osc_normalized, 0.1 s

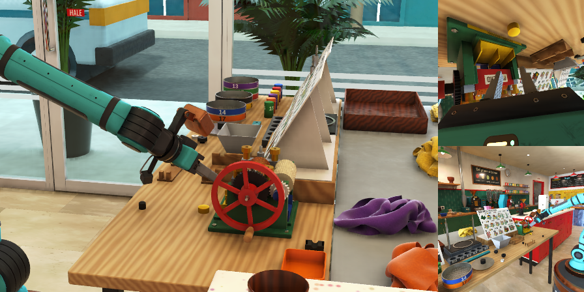R 570 105 889, 57 54 -62, -70 72 -1, 36. Base. Camera 775 -1351 1414, -11 95 -30, 99 12 1

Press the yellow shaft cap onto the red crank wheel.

[-0.019, 0.031, -0.065, 0.000, 0.000, 0.000, 0.34, 0.000, 0.000, 0.000]
